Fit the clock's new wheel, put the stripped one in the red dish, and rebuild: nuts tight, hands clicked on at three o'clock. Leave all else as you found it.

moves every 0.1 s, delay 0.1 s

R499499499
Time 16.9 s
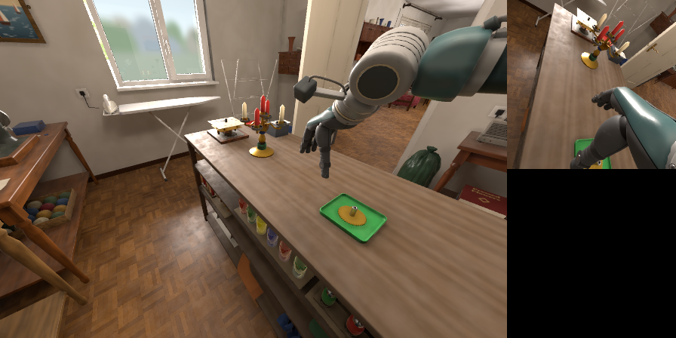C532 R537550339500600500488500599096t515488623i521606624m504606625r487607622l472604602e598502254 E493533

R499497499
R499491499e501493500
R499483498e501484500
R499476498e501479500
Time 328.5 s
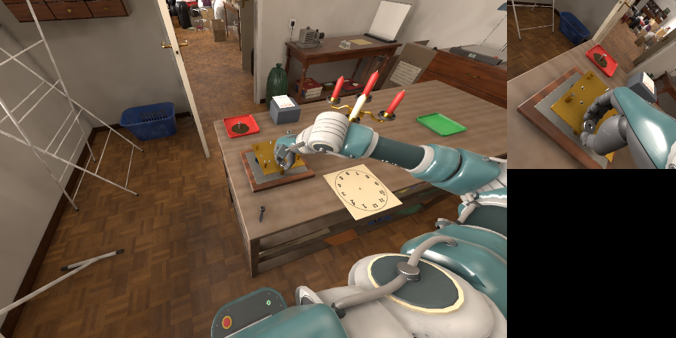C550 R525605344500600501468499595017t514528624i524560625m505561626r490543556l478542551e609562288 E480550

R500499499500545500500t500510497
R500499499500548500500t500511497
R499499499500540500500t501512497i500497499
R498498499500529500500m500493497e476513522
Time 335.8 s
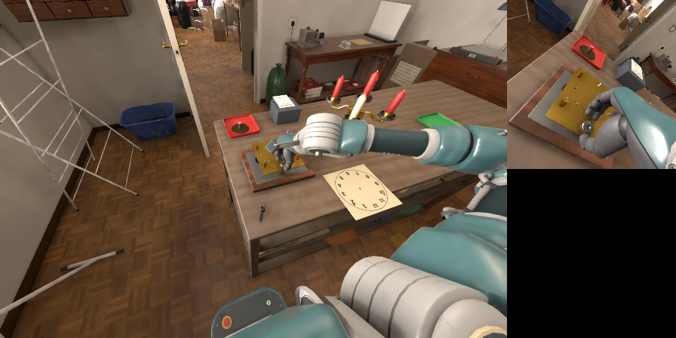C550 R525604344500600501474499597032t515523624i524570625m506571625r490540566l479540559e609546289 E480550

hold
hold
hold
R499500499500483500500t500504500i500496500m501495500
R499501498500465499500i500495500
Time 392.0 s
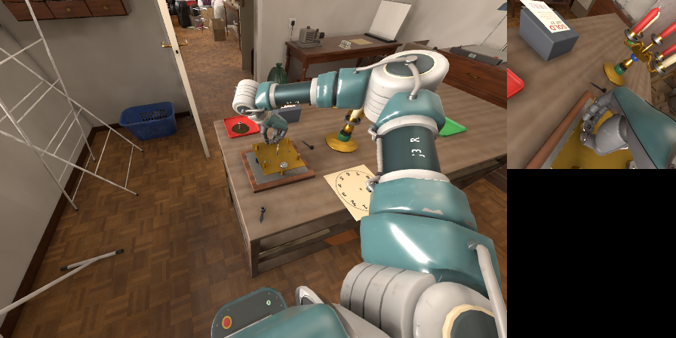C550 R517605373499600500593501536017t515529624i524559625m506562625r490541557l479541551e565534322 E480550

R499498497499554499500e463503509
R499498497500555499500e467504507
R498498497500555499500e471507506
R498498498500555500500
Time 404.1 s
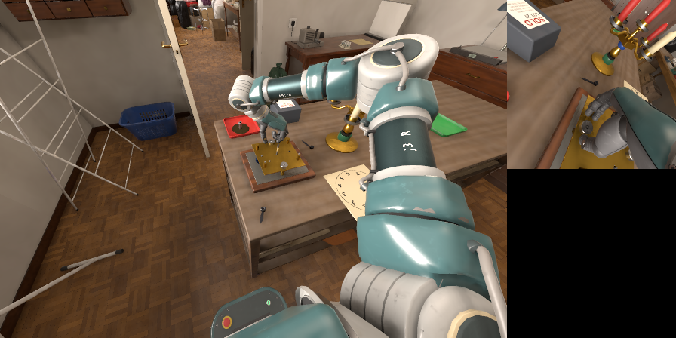C550 R518604373500600500590500543032t515523624i524570625m506571625r490541566l478539560e562528322 E480550

R499499498500446500500e547509484
R500499499500446500500
R500500499500446501500
R499500498501446501500e547521475
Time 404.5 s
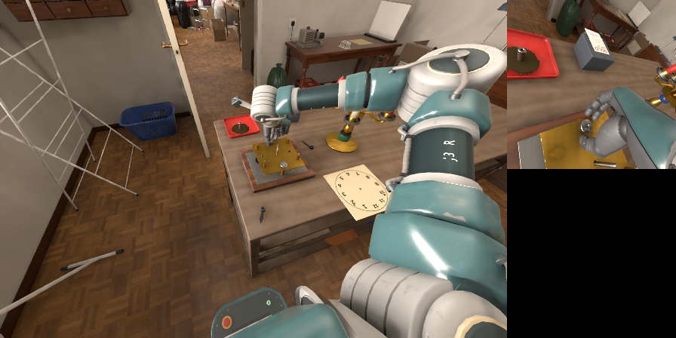C550 R517604373501600499541501591032t515523624i524570625m506571625r490541566l478539560e576530317 E480550

R499501498501447501500
R500502499500451501500t500505500i500495500m500496500
R500501500500457501500
R500501500500461501500t500505500i500495500m500496500
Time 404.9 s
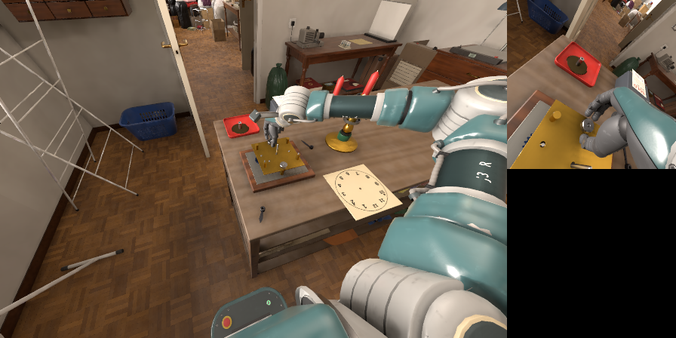C550 R517605373501600499468501595028t515525624i524568626m506569625r490541566l478539560e592537307 E480550

R500500500501471501500t500504500i500494500m500496500
R500499500501485500500t500504500i500495500m500496500
R500499499500496500500t500499500i500494500m500496500
Ri500499500m500498500
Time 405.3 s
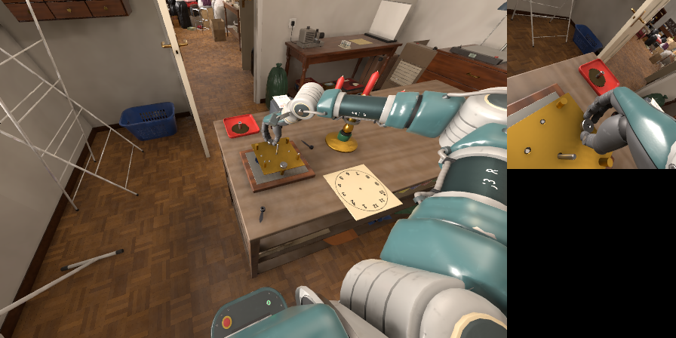C550 R517605373500600500438500579020t515529625i524563626m506564625r490541566l478539560e596540304 E480550

Rt500506499i499497499
Rt501511497i499496498m500498498r500500498l501500498
R501500498t501513497i499493498m500495498r500500497
R501499499500507500500m500495498l501500497
R500498499500519500500i499492497r500500497
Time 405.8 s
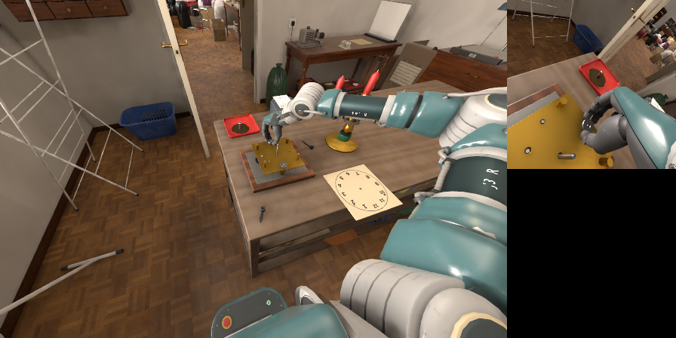C550 R517605373500600500439500579017t515530624i524562626m506564625r490541564l479539558e596540304 E480550

R500499499500530499500m500495498r500500497l500500498
R500499499500535499500r500500497l500500498e487491510
R500499499500541500500
R500499499500547500500i498492498r500500497l500501498
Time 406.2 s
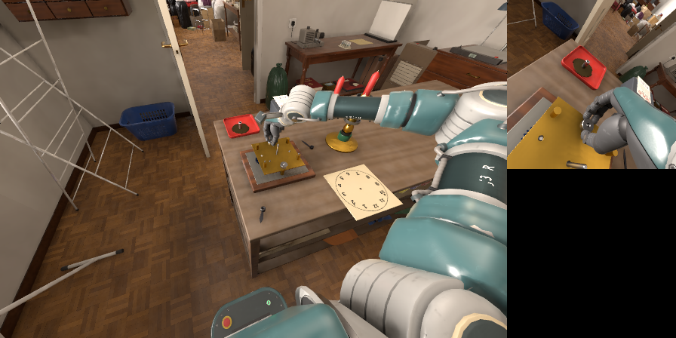C550 R517605373500600499479501598017t515531624i525562625m506563625r490540560l479540555e591537308 E480550

R500499499500552500500
R500499500500555499500r500501497l500501498e457489526
R501499500500555499500
R501500499500553499500
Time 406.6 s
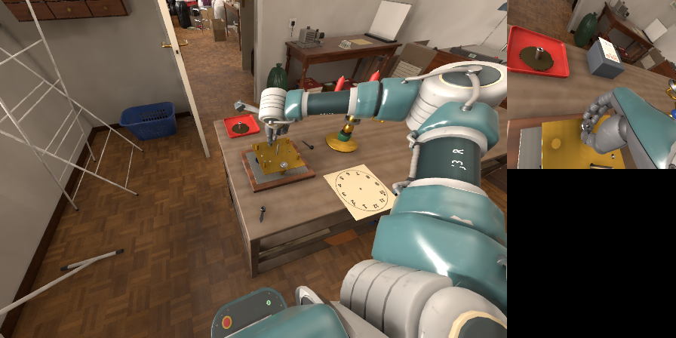C550 R517605374499600499543501590017t515530624i525561625m506562624r490541558l479541553e580534316 E480550

R501500499500552499500i498494498m500497499r499501499l500501499
R501500499500552499500
R501499499500552499500e463506513
R501499498499553500500t503513496r500501499l500500499e463501510
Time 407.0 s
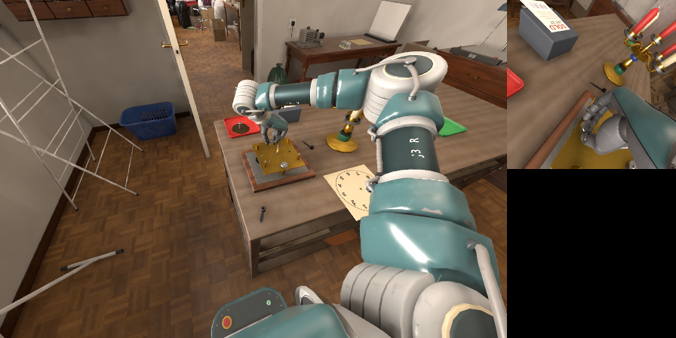C550 R518605374500600500594500535017t514529625i524560625m506562624r490542556l478542552e563535324 E480550

R501498498499555500500
R501498498500556500500e471505506
R501499499500556500500
R501499499500555500500
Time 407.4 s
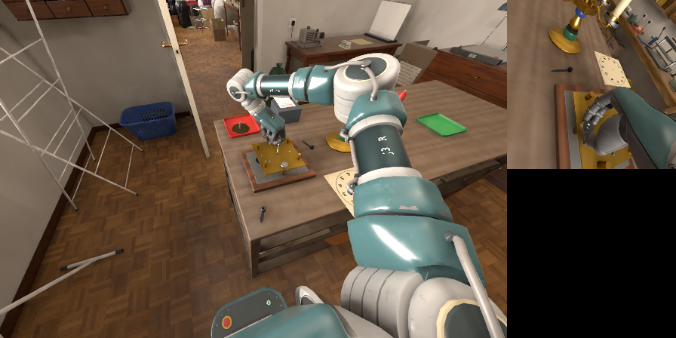C550 R518605373500600500591500459017t514529624i524560625m506562625r490543556l478542551e550536327 E480550

R501500499500555501500
R501500499500556500500
R501499499500556500500e509509499
R500499499501555501500
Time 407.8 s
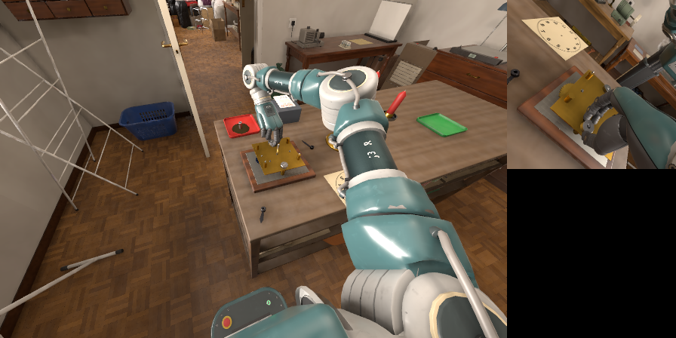C550 R518605373501600500534499406017t513530624i524561625m506563625r490543556l478542551e547543328 E480550

R500498499501556501500t505512497
R501498499501556501500
R501498499501556501500
R500498499501555501500
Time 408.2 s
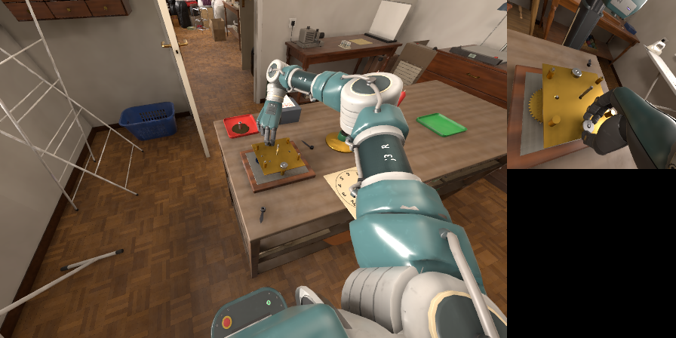C550 R518605373501600500447501415016t514531624i524561626m506563625r490543556l478542551e565543324 E480550

R500498499500553501500
R500498499501551501500
R500499499501539501500t502505499i499496499m500497499
R500499500501520502500t501500500i499500500m500499500
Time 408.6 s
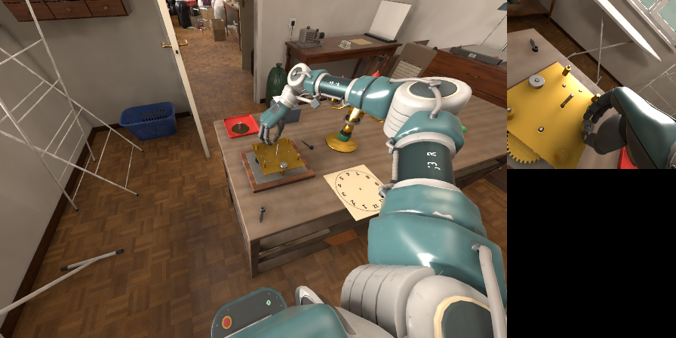C550 R517605373502600499406501465016t514531624i524561626m506564625r490543556l478542551e580542317 E480550

Rt500498500i500502500m500500499
Rt500497500i500503500m500501499
Rt499497500i500503500m500502500
Rt499497500i500502500m500503500
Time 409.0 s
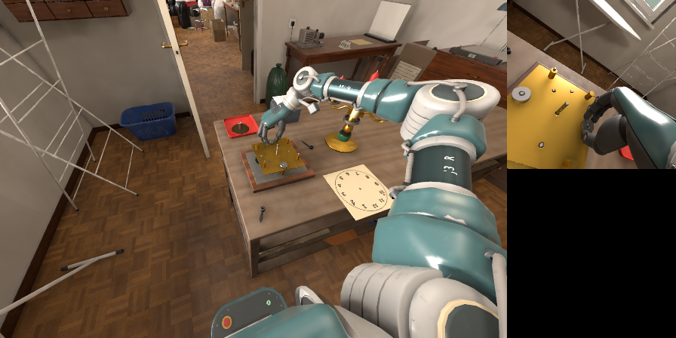C550 R517605373500600499402500482019t515530624i524564626m506565625r490543556l478542551e584542315 E480550

Rt500494500i500507499m500504500r500500503l501499503
R499499498i500507499r500499503
Ri500505500m500502500r500498507l501498506
Ri500501500r500499504
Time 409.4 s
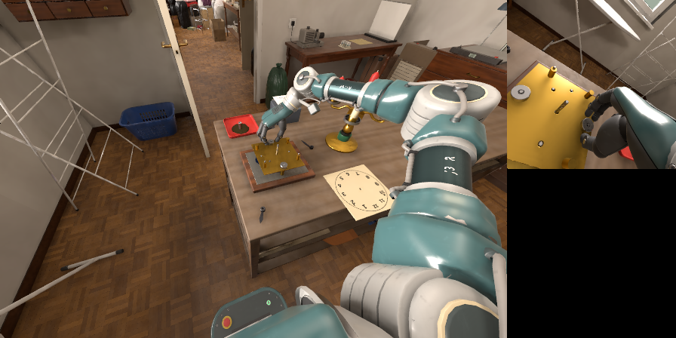C550 R517605373500600500402500482032t514524624i524571625m506570625r490542559l478541553e584542314 E480550

Ri500499500l500500503
R500498498t501500501r500500502l500500502
R500497499500489500500
R500497499500468499500r500500502l500500502
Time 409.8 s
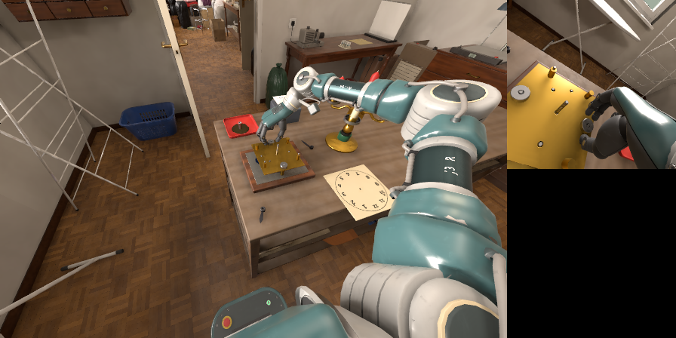C550 R517605373500600500402500482032t515523624i524571625m506570625r490541563l478540557e584542314 E480550

R498498499500454499500r500500502
R497498499500449500500l501500501
R499499498500448500500
R500500498500447500500r500499501
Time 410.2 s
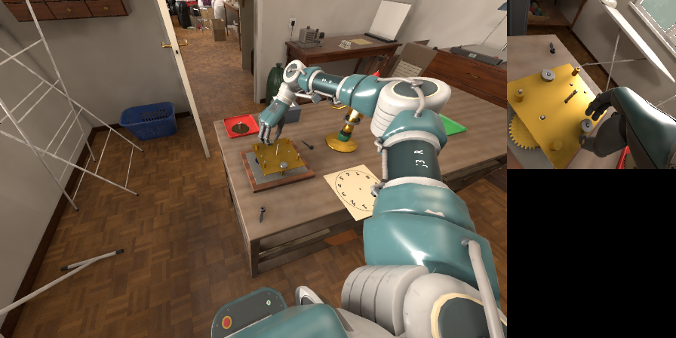C550 R517604373500600500427500432032t515523625i524571625m506570625r490541565l478539559e570544322 E480550

R500501498500448500500
R499501498500448500500
R499502498500448499500e465495505
R499502498500448499500
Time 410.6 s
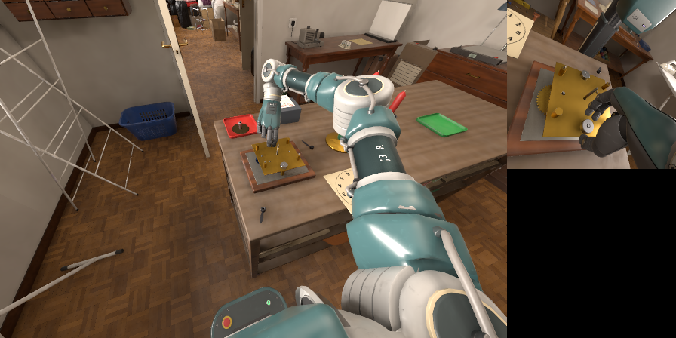C550 R518604373499600500494500400032t515523625i524571625m506570625r490540566l479539560e552545328 E480550

R500501498500448499500
R500501498500448499500
R500500499500459500500
R499500499500480500500
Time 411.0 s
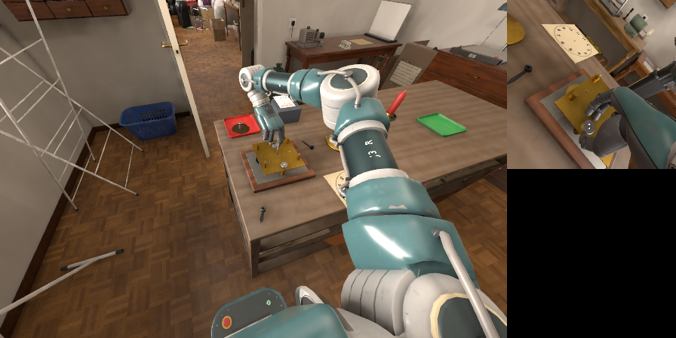C550 R518605373500600500570500429032t515523625i524571625m506570625r490540566l479539560e547539328 E480550

hold
hold
R499499498500500500500
hold
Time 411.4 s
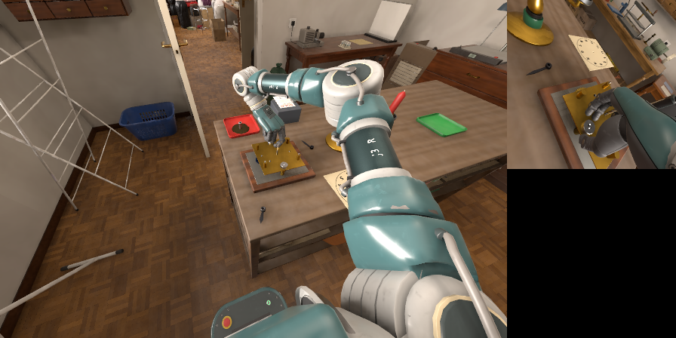C550 R518605373500600500577500436032t515523625i524571625m506570625r490540566l479539560e547539328 E480550

hold
Rt500506499i500496500m500495500
hold
Rt500505500i500496500m500495500
Rt500499500i500496500m500495500
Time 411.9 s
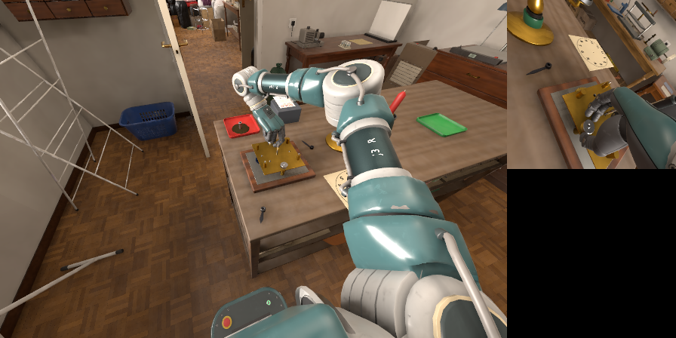C550 R518605373500600499577500436025t515527624i524568625m506567625r490540566l479539560e547539328 E480550

Rt500498500i500496500m500495500
Ri500496500m500495500
Ri500496500m500501500
Ri500496500
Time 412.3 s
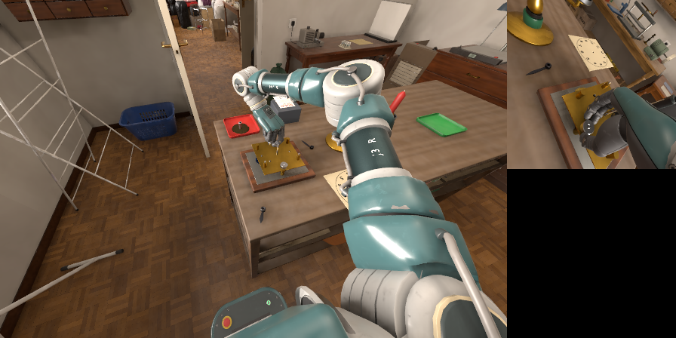C550 R518605373500600499577500436022t515526624i524563625m506562626r490540566l479539560e547539328 E480550

Ri500496500
R500500499i500495500
Rt500507499i499498499m500496499r500500499
Rt501514497i498495498m500492497r500500497l500500497
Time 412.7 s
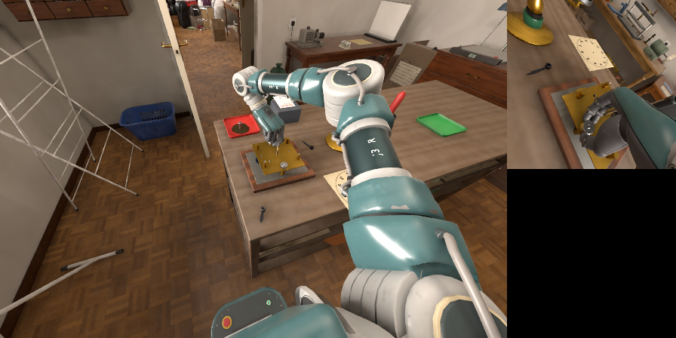C550 R518605373500600499577500436020t515527624i524559626m506563625r490540566l479539560e547539328 E480550

Rt501517495i498494497m499491496
Rt501512497i499494498m499494498r500500497
Rt501513497i499493498m500493498r500500497l501501498
Rt501512497l501501498
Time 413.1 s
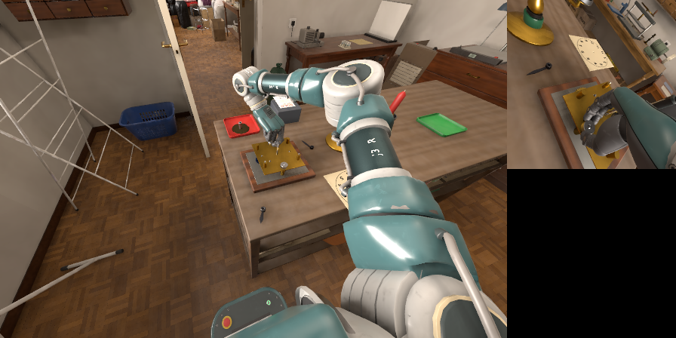C550 R518605373500600499577500436017t515529624i524559625m506562625r490540563l479539557e547539328 E480550

Rr500500497l501501498
Rr500500497l500500498
hold
Rm499493497r500501497l500500498
R498499499
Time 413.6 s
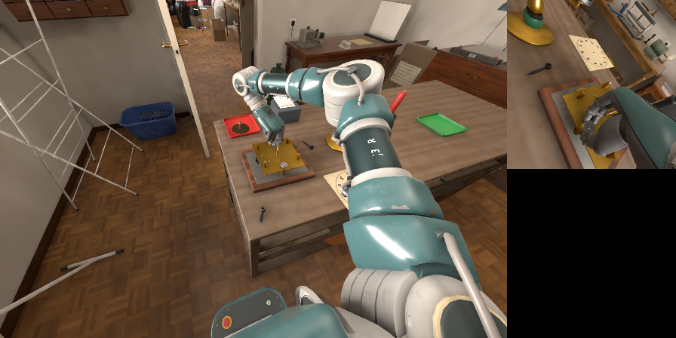C550 R518605373500600499577500436017t515529624i524559625m507562625r490540558l479540553e547539328 E480550

R498499499501508500500
R498499498501523500500r499501499l500501499
R498499499500534500500t501514496m500492497
R498499499500538500500t502512497r500502499l500501499
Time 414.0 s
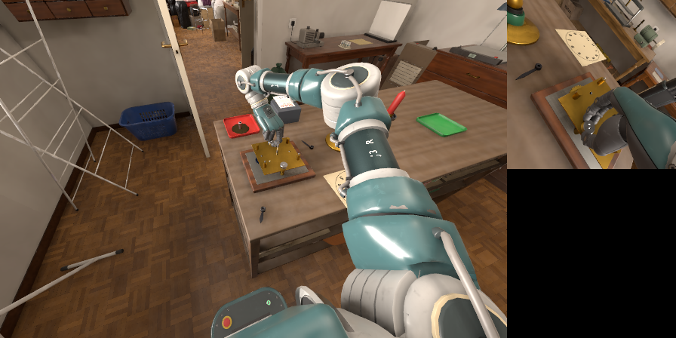C550 R517605373500600500562500421016t513529624i524559625m506562625r490541557l478541552e546540328 E480550

R498499498500538500500t505514496m500491496e500508501
R498499498500539500500t508516496i498492497m499488495
R496499498500539500500t506517495m499487495
R496499498501539501500i499495498m499486494
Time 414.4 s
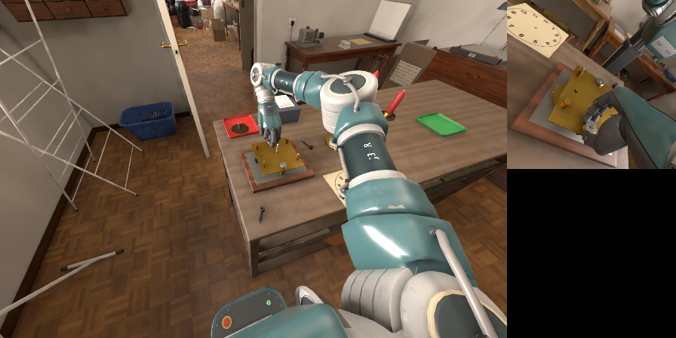C550 R518605373501600499511499401014t513531624i524556624m507565626r490543556l478542551e547544328 E480550

R494499498501538501500t502514495m499487495
R494499499501538501500i499498499
R493499500501531501500t498510497m497483493
R494499500501516501500i499498500m498481492
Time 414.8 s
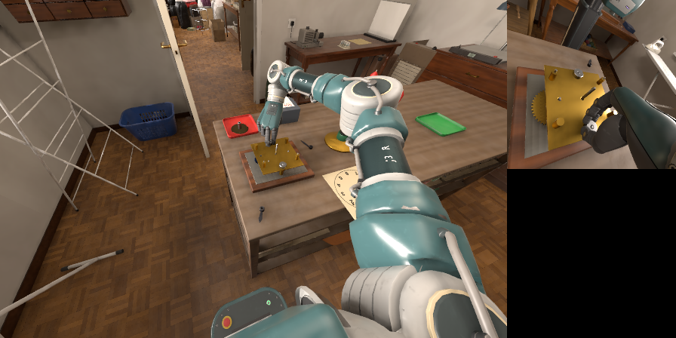C550 R518605373501600499458500409008t518536622i523553623m508565626r490543556l478542551e557545327 E480550

hold
Rt497511496i500499500
hold
Rt498506498m498491497
Rt500499500m499500500
Ri500501500m500501500
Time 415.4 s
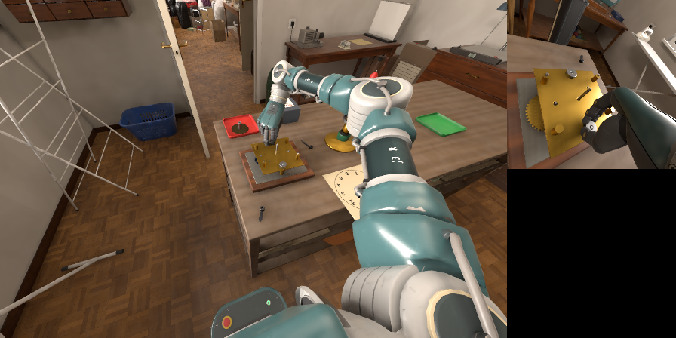C550 R518605373501600499451500413009t518535623i523553623m507565626r490543556l478542551e560545326 E480550

Rt500498500i499502500m501501499
Rt499498500i500502500m500501499
Rt499497500i499502500m500501499
Rt498490501i500513501m499506499r500500503l500498502
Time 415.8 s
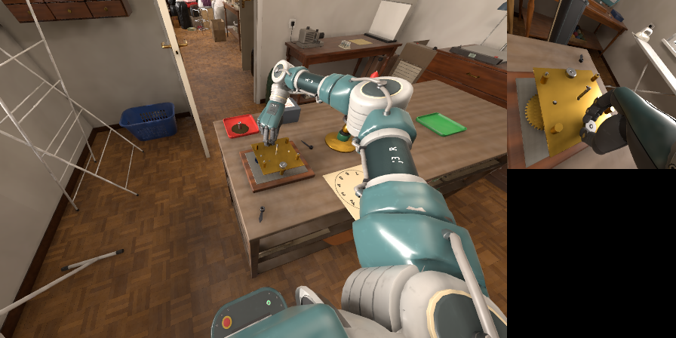C550 R518605373501600499451500413014t519532623i524556624m508568626r490543556l478542551e560545326 E480550

Rt497490501i500517501m499505499r500499504l501497503
Rt497493501i499517501m499502500r500498507l501498505
R500499498500500500500t498498500i499507500
Rt499500500i500499500r499500503
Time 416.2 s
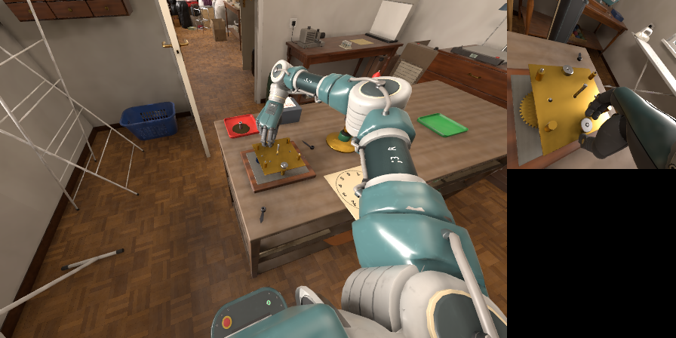C550 R517605373500600500451500413034t516523624i524572625m507572625r490541560l479539554e561545326 E480550

R501497498r500500502l500500502
R499497499500490500500r500500502
R498498499501471500500l500500502
R498499498501457500500r500500502l500500502
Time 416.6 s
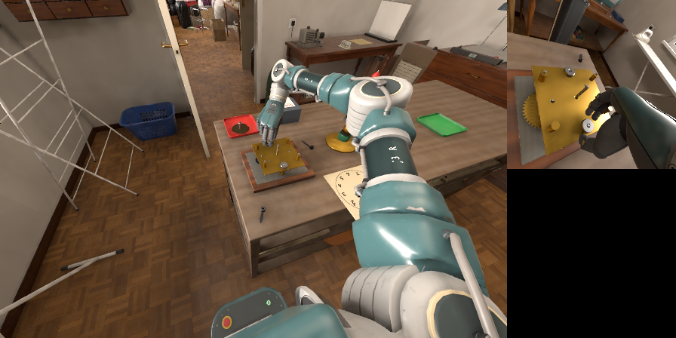C550 R517604374500600500455500411033t515523624i524571625m507571626r490541564l479539558e559545326 E480550

R499500498500453500500e465496506
R500500498500452499500
R500499498500452499500
R500499498500452500500
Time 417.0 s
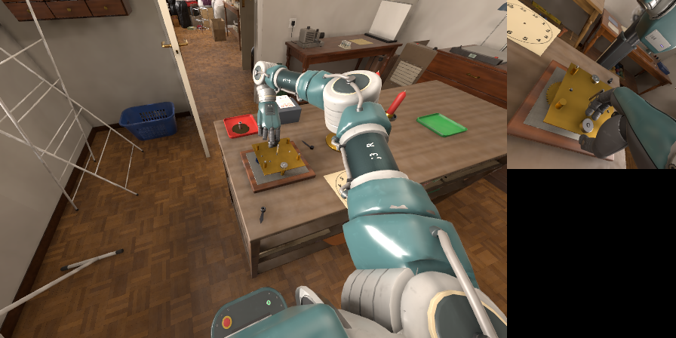C550 R517605373500600500527500404033t515523624i524571625m507571626r490541566l478539559e546542328 E480550

R500499499500452500500
R500500499500463500500
R499502498500482500500
R499503498
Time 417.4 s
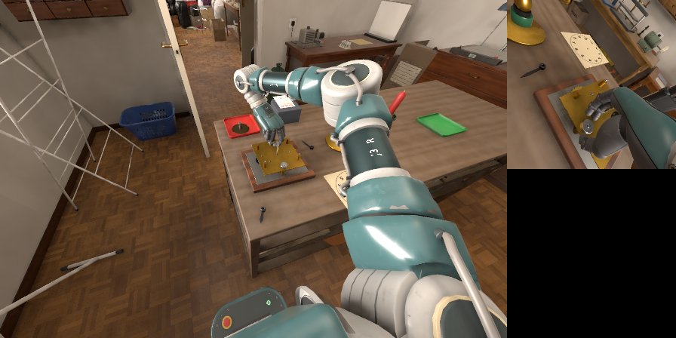C550 R517605374500600500576500435033t515523624i524571625m507571626r490541566l478539559e547539328 E480550

hold
hold
hold
Rt500504501i500497501m500495500
hold
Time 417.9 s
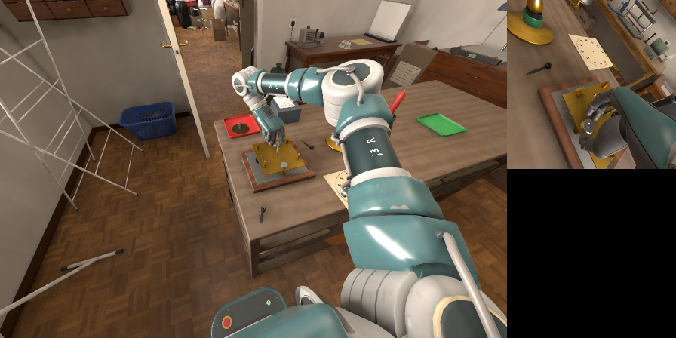C550 R517605373500600500577500436033t515523624i524571625m507571625r490541566l478539559e547539328 E480550

Rt500504500i500496500m500495500
Rt499506500i500493500m500495500
Rt499506500m500495500
Ri500494500m500494500
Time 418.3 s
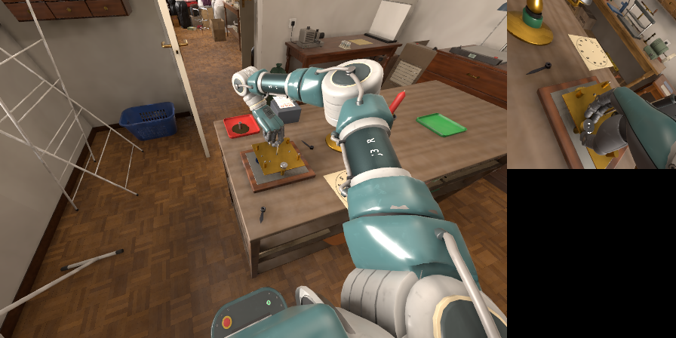C550 R517605373500600500577500436020t515529625i524565626m507564626r490541566l478539559e547539328 E480550

Rt500499499i500493499m500500499
Ri500495499
Rt501511497i499496499m499495498r500500499l501500499
Rt501520495i498494498m499491497r500500497l501500497
Rt502525493i498491497m499489496
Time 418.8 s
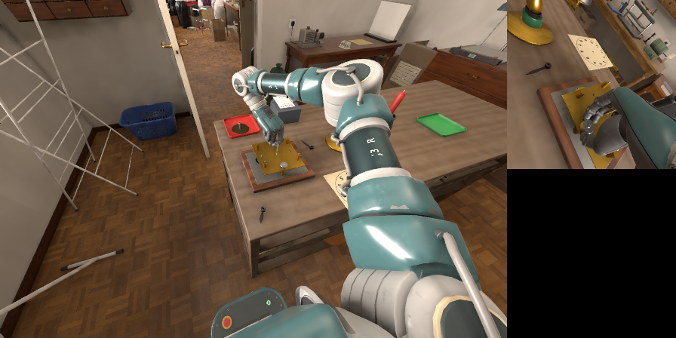C550 R517605373500600500577500436018t515529624i524561626m506563625r490541566l479539559e546539328 E480550

Rt502523493i498490496m500489496r500500497l501500497
Rt501521493i498489496r500500497l501500497
hold
Rr500500497l500500498
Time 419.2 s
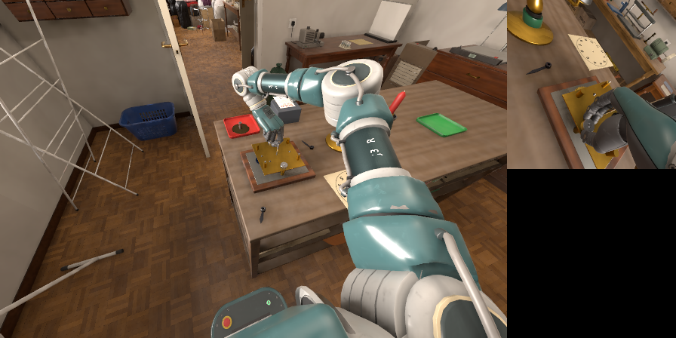C550 R517605373500600500577500436016t515531625i524562625m506563625r490541561l480539554e547539328 E480550

hold
Rr500500497l500501498
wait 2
R499500498500508499500r499501498l500501499
R499499498500522499500
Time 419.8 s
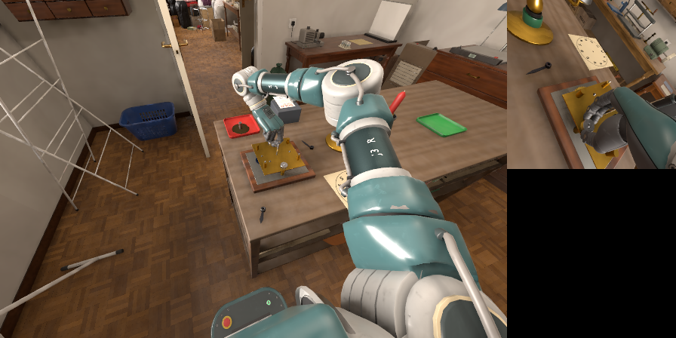C550 R517605373500600500576500435016t515531625i524561625m506563625r491540558l479540552e547539328 E480550

R500499498500534500500
R500499498500538500500r500501499l500501499e497509501
R499499497500538500500
R498499497501538500500t510521493i498493497m499488495r500502499
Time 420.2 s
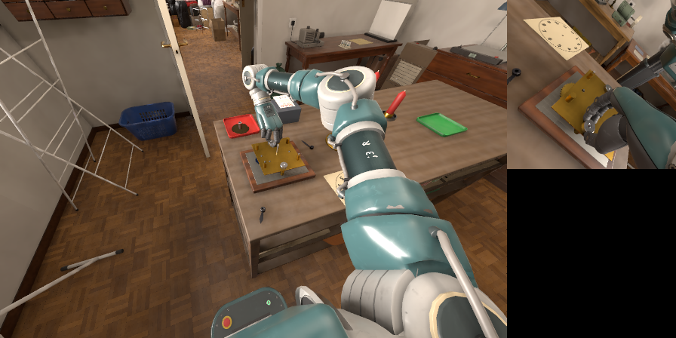C550 R517605373501600499538499407015t508532624i524559625m507564626r490542556l478541551e545542328 E480550

R498499497501539500500
R497499498500539500500t515521494m499487495
R498499499500539500500t517521493i498492497
R501498499501539501500i497489496m499492496
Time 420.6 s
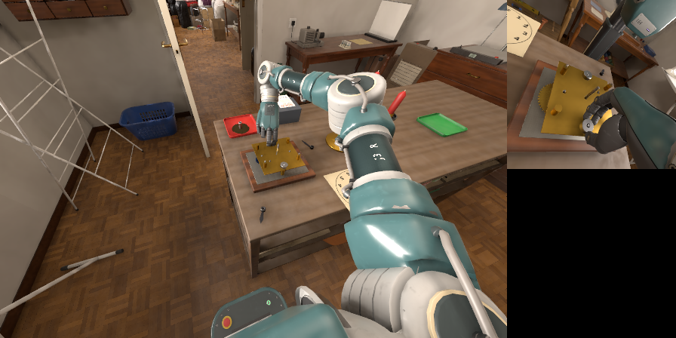C550 R517605373501600499484499401013t508533624i525561625m506561625r490543556l478542551e551544328 E480550

R501498498501531501500
R501498498500516500500t516520493i497487496
Rm500496499
Rt517520493i497486495m500498500
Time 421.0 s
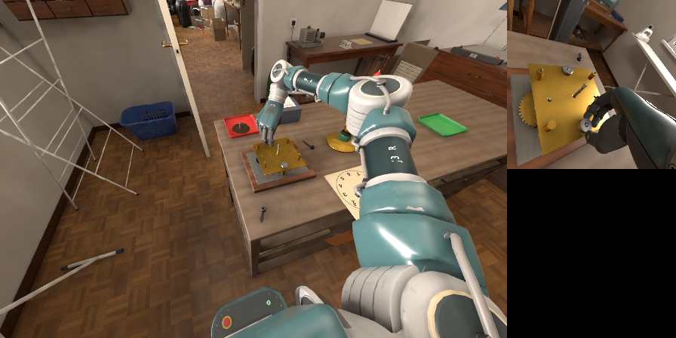C550 R516605373500600499451499413010t508534623i525562625m505556622r490543556l478542551e561544325 E480550

hold
Rt509510498i498493498m500499500
Rt500501500i501500500m500500499
Rt500499500i501501500m500501499
Rt501499500i500502500m500501500
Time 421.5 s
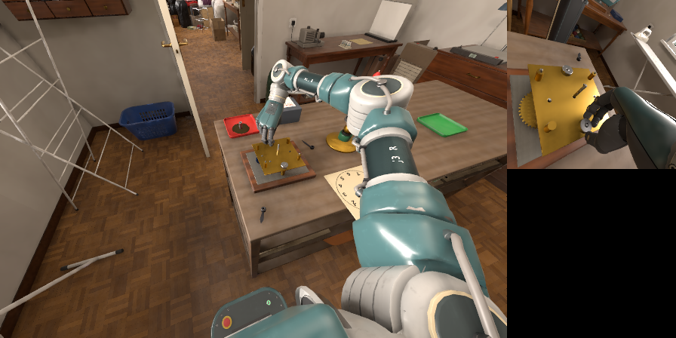C550 R517605373500600500451499413013t507532624i525563626m505557623r490543556l478542551e561544325 E480550

Rt502499500i500502500m500502500
Rt502498500i500503500m500502500
Rt504492500i500508500m501511501r500498504l500499503
Rt507490500i499507500m501514501r500499503
